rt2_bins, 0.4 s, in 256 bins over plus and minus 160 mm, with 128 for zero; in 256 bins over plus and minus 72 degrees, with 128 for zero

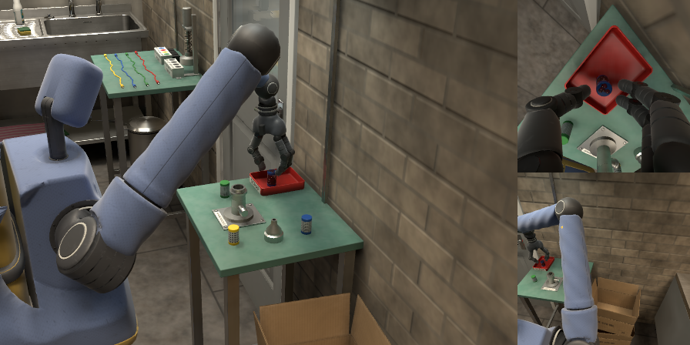R 721 206 951, 4 -7 -100, 55 -83 8, 45, tips 0 -34 176, 15 33 178, -15 33 178. Camera -115 -1372 1789, 40 81 -43, 90 -45 1

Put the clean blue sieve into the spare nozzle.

0 123 92 153 137 112 123 179 128 128 128 128 128 128 128 128 128
